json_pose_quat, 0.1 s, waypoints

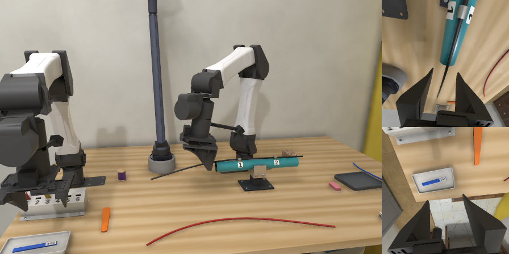R 397 -295 918, 1 -1 -100, -2 100 -1, 75. L 195 122 889, -1 -16 -99, 100 -7 0, 53. Camera 1011 -110 1251, -94 20 -28, 21 98 0
{"right": {"position": [0.397, -0.295, 0.918], "rotation": [0.005, -0.010, 1.000, -0.004], "gripper": 0.075}, "left": {"position": [0.195, 0.122, 0.889], "rotation": [0.056, 0.728, 0.681, -0.056], "gripper": 0.053}}

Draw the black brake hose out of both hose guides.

{"left": {"rotation": [0.054, 0.728, 0.681, -0.054], "gripper": 0.013}}
